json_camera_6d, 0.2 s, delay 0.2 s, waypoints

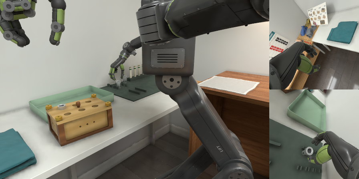R -117 -84 1371, 3 95 31, -84 19 -51, 46, tips 15 16 124, 24 77 125, 6 77 125, -10 40 66, -21 39 59. L -158 -86 323, 2 95 31, 99 -6 11, 34, tips 15 -22 125, 24 -71 125, 6 -71 125, -10 -40 66, -21 -39 59. Base. Camera 1192, -3 -95 -31
{"right": {"position": [-0.117, -0.084, 1.371], "rotation": [0.545, 0.246, -0.801, -0.838, 0.193, -0.511], "gripper": 0.046, "thumb": [0.015, 0.016, 0.124], "index": [0.024, 0.077, 0.125], "middle": [0.006, 0.077, 0.125], "ring": [-0.010, 0.040, 0.066], "little": [-0.021, 0.039, 0.059]}, "left": {"position": [-0.158, -0.086, 0.323], "rotation": [-0.122, -0.304, 0.945, 0.992, -0.057, 0.110], "gripper": 0.034, "thumb": [0.015, -0.022, 0.125], "index": [0.024, -0.071, 0.125], "middle": [0.006, -0.071, 0.125], "ring": [-0.010, -0.040, 0.066], "little": [-0.021, -0.039, 0.059]}, "base": [0.000, 0.000, 0.000]}

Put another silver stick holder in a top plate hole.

{"right": {"position": [-0.115, -0.070, 1.375], "rotation": [0.545, 0.246, -0.801, -0.838, 0.193, -0.511], "gripper": 0.045, "thumb": [0.015, 0.016, 0.124], "index": [0.024, 0.076, 0.125], "middle": [0.006, 0.077, 0.125], "ring": [-0.010, 0.040, 0.066], "little": [-0.021, 0.039, 0.059]}, "left": {"position": [-0.158, -0.086, 0.323], "rotation": [-0.122, -0.305, 0.945, 0.992, -0.056, 0.110], "gripper": 0.035, "thumb": [0.016, -0.023, 0.125], "index": [0.024, -0.072, 0.125], "middle": [0.006, -0.071, 0.125], "ring": [-0.010, -0.040, 0.066], "little": [-0.021, -0.039, 0.059]}, "base": [0.000, 0.000, 0.000]}
